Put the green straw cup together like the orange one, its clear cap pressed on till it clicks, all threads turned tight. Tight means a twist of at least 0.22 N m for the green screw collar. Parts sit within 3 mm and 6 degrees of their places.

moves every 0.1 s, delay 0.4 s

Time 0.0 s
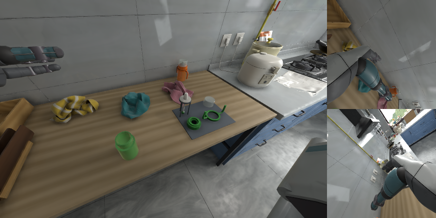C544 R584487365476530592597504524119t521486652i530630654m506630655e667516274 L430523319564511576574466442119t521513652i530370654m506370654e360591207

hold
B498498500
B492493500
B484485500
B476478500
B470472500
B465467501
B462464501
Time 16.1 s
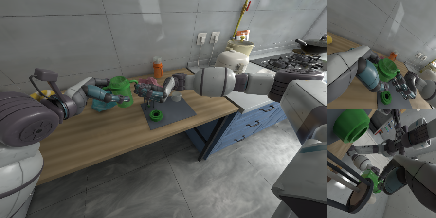C544 R474561343408465480522499402003t521544653i529567654m505569654e620556339 L457560337575546547553500415060t522487653i530406654m506406655e376611219

Rt500506498i500496498m500498499
Rt500499500i500501500m500501500
hold
Rm500501500
Rt500499500i500501500m500501500
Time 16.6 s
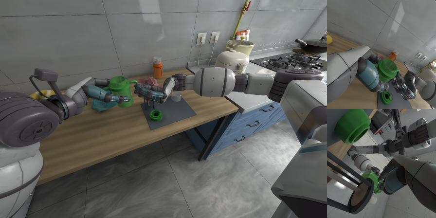C544 R474561343408465480522499402003t521544653i529567655m505569654e620556339 L457560337575546547553500415060t522487653i530406654m506406655e376611219

Rt500498500i500503500m500503500
Rt500493500i500509500m500508500
Rt501492500i500511500m500509500
Rt501495500i500508500
Rt500499500
Rt500501500
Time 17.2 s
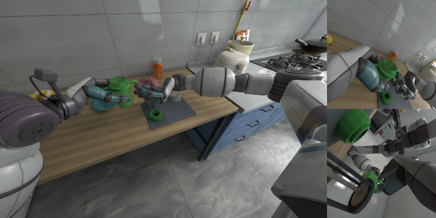C544 R474561343408465480522499402009t521541653i529570655m505571654e620556339 L457560337575546547553500415060t522487653i530406654m506406655e376611218

R501500500
R506500501
R512500503501500500500t500498500i500502500m501502500
R519500506505498500500t500495500i500506500m501506500
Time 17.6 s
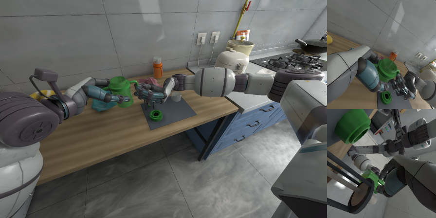C544 R474561343408465480522499402025t521535653i529580655m505580654e620556339 L457560337575546547553500415060t522487653i530406654m506406655e376611218

R522500509511495499500t500492500i500509500m500509500
R519499512522490499500t500490500i500510500m500510500
R512498514532486499500
R505497514540483498500e475481519
R501496513545481498500e471476521 L499502500
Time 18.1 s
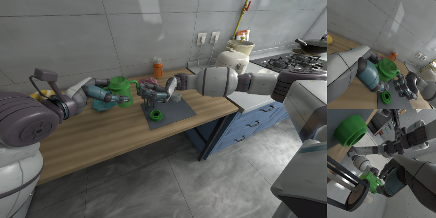C544 R478562344409466479522501403028t521533653i530582655m506582654e622555337 L457560337575546547553500415060t522487653i530406654m506406655e376611219

R499494512547480498500e472474519 L500506500
R498494511547480497500e475474516 L500513500
R498494511547481497500e480473512 L500520500
R498494510548481497500e484473509 L500528499
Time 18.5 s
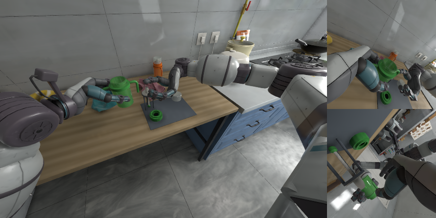C544 R484562348414481453538537415047t521524653i530592655m506592654e618550341 L457560337575546547553500415060t522487653i530406654m506406655e376611218

R499494508548481497500e488475506 L500532499
R499495506548481497500e493476503 L501535499500500501500
R499495505547481498500 L501535500
R499496505547480498500 L501535500
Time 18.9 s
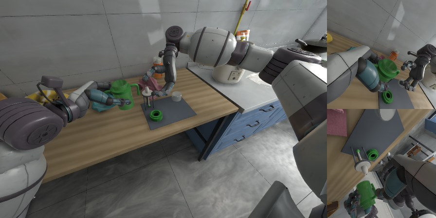C544 R485562352430521432556575465048t521524653i530592655m506592654e608540347 L457565337575546547553500415060t522487653i530406654m506406655e377613216

R500497504548480498500 L500533500499500500500
R500498503548481498500 L500529500
R500499502546482498500e509492495 L500523499
R501500502542483498500 L501517499
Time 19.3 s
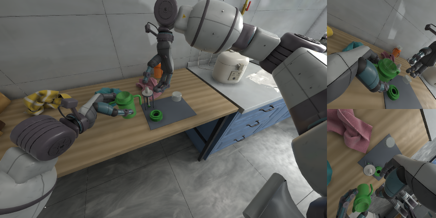C544 R486562356448565444559575532048t521524653i530592655m506592654e605531349 L458579337575547547553501415060t522487653i530406654m506406655e380619207

R501500501534486499500 L500511500
R501500501525490499500 L500506501
R500501501514494500500
hold
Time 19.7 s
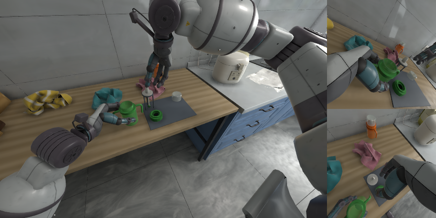C544 R486563359461591483545535582048t521524653i530592655m506592654e607528348 L458590337575547547553500415060t522487653i530406654m506406655e383624201

hold
R500501500500500500500
hold
hold
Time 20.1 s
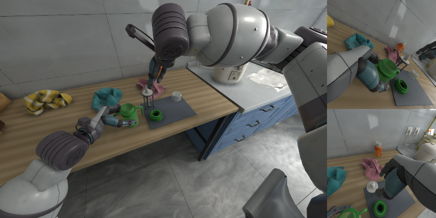C544 R487562361463592510532502595048t521524653i530592655m506592654e610528346 L458593337575547547553500415060t522487653i530406654m506406655e384625199

hold
R496501501
R491503503
R486508505 Li499517497m501511497
R484513506
R485516505
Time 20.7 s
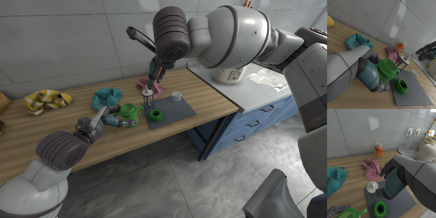C544 R487563361463592512531500595048t521524653i530592655m506592654e611528346 L458593337575547547553500415060t522487653i530406654m506406655e384625199

R489517504
R493514503
R496510501
hold
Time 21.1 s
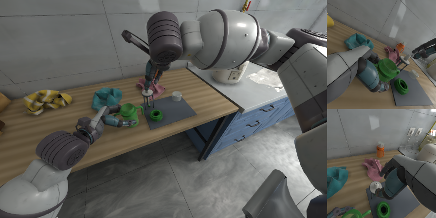C544 R483565362463592512531500595048t521524653i530592655m506592654e606529348 L458593337575547547553500415060t522487653i530406654m506406655e384625199

hold
R500500501
Rt500504500i500496500m500497500
Rt500505500i500495500m500495500
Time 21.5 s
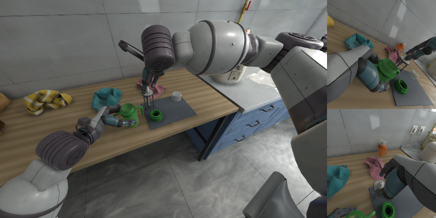C544 R479571364463592512531500595048t521524653i530592655m506592654e603532350 L458593337575547547553500415060t522487653i530406654m507406655e384625199

Rt500505500i500495500
Rt500504500i500495500m500495500
Rt500503500i500495500m500495500
Rt500503500i500494500m500495500
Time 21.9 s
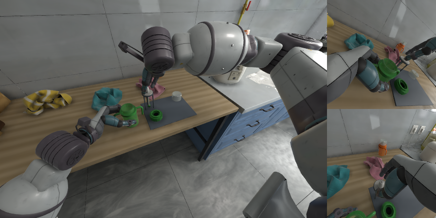C544 R479571364463592512531500595047t521524653i530592655m506592654e603532350 L458593337575547547553500415060t522487653i530406654m507406655e384625199

Rt500503500i500494500m500495500
Rt500503500i500494500m500495500
Rt500504500i500494500m500495500
Rt500504500i500494500m500495500
